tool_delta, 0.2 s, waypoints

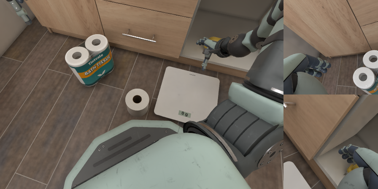R 249 540 428, -25 97 -3, 2 4 100, 81, tips 12 -31 89, 18 110 90, 3 110 91, -10 111 88. L -269 239 331, 18 98 1, 45 -8 -89, 81, tips 13 10 103, 18 -89 104, 3 -89 105, -11 -90 102. Camera 763, 0 91 42, 100 0 0

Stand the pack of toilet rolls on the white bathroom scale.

R554490512512497489500t500501501i500500500m500500500r500500500 L500500500
